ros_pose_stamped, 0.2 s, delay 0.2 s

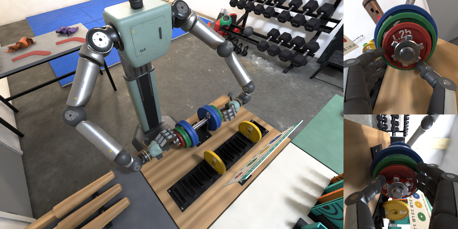R 481 -155 94, 1 100 0, -10 0 99, 61, tips 0 -40 145, 23 39 147, 0 39 147, -23 39 147. L 533 178 70, 0 -100 0, -82 0 -57, 62, tips 0 41 145, 23 -39 147, 0 -39 147, -23 -39 147. Base. Camera 874 -417 866, -52 36 -77, 62 78 -5
right_pose: {position: {x: 0.4808, y: -0.1550, z: 0.0938}, orientation: {x: -0.034, y: 0.705, z: 0.707, w: 0.040}}
right_gripper: {position: 0.0610}
right_thumb: {thumb_x: 0.0000, thumb_y: -0.0398, thumb_z: 0.1448}
right_index: {index_x: 0.0230, index_y: 0.0387, index_z: 0.1466}
right_middle: {middle_x: 0.0000, middle_y: 0.0388, middle_z: 0.1468}
right_ring: {ring_x: -0.0230, ring_y: 0.0391, ring_z: 0.1469}
left_pose: {position: {x: 0.5335, y: 0.1776, z: 0.0701}, orientation: {x: 0.326, y: -0.626, z: 0.628, w: 0.328}}
left_gripper: {position: 0.0616}
left_thumb: {thumb_x: 0.0000, thumb_y: 0.0406, thumb_z: 0.1450}
left_index: {index_x: 0.0230, index_y: -0.0387, index_z: 0.1466}
left_middle: {middle_x: 0.0000, middle_y: -0.0387, middle_z: 0.1468}
left_ring: {ring_x: -0.0230, ring_y: -0.0386, ring_z: 0.1466}
base: {forward: 0.0000, left: 0.0000, turn_left: 0.000}

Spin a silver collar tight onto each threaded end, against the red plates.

right_pose: {position: {x: 0.5078, y: -0.1550, z: 0.0886}, orientation: {x: -0.060, y: 0.706, z: 0.703, w: 0.065}}
right_gripper: {position: 0.0620}
right_thumb: {thumb_x: 0.0000, thumb_y: -0.0401, thumb_z: 0.1447}
right_index: {index_x: 0.0230, index_y: 0.0390, index_z: 0.1467}
right_middle: {middle_x: 0.0000, middle_y: 0.0391, middle_z: 0.1468}
right_ring: {ring_x: -0.0230, ring_y: 0.0395, ring_z: 0.1469}
left_pose: {position: {x: 0.5107, y: 0.1793, z: 0.0878}, orientation: {x: 0.348, y: -0.613, z: 0.615, w: 0.353}}
left_gripper: {position: 0.0614}
left_thumb: {thumb_x: 0.0000, thumb_y: 0.0407, thumb_z: 0.1451}
left_index: {index_x: 0.0230, index_y: -0.0384, index_z: 0.1467}
left_middle: {middle_x: 0.0000, middle_y: -0.0382, middle_z: 0.1468}
left_ring: {ring_x: -0.0230, ring_y: -0.0383, ring_z: 0.1466}
base: {forward: -0.0001, left: 0.0000, turn_left: -0.001}
